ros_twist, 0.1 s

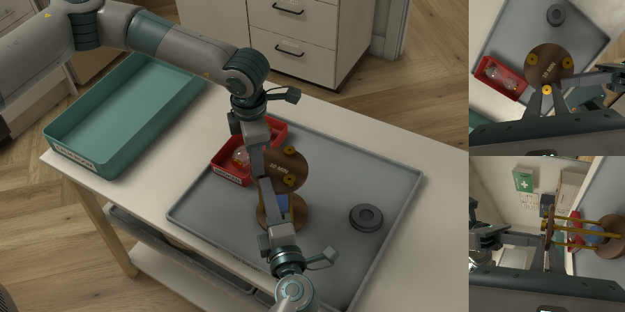R 611 166 183, 37 93 0, 0 0 -100, 10. L 622 214 203, 0 0 -100, -37 -93 0, 23. Base. Camera 309 -376 1015, 27 60 -76, 84 -52 -11

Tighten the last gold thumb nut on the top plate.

right_twist: {linear: {x: 0.000, y: 0.000, z: 0.000}, angular: {x: 0.00, y: 0.00, z: 0.00}}
right_gripper: {position: 0.000}
left_twist: {linear: {x: 0.001, y: 0.000, z: 0.003}, angular: {x: 0.00, y: 0.00, z: 0.00}}
left_gripper: {position: 0.016}
cmd_vel: {linear: {x: 0.000, y: 0.000}, angular: {z: 0.00}}
